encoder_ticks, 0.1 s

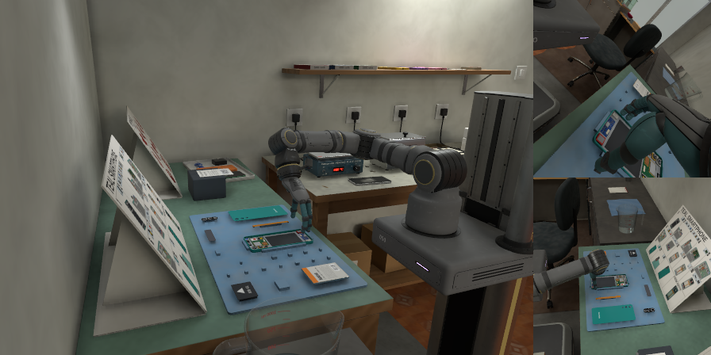R joints 85 87 97 103 -52 85 -71, 408 -91 46, 0 -4 -100, 0 100 -4, 74, tips 13 -4 104, 18 82 105, 3 83 105. Torso joints 520. Base. Camera 804 749 452, -32 -90 -30, -94 33 1
3013,3036,3155,3218,1451,3012,1240,74,13,-4,104,18,82,105,3,83,105,520,0,0,2048

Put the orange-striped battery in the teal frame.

2938,3014,3158,3262,1461,2939,1338,57,12,4,105,18,76,106,3,81,105,516,0,0,2048
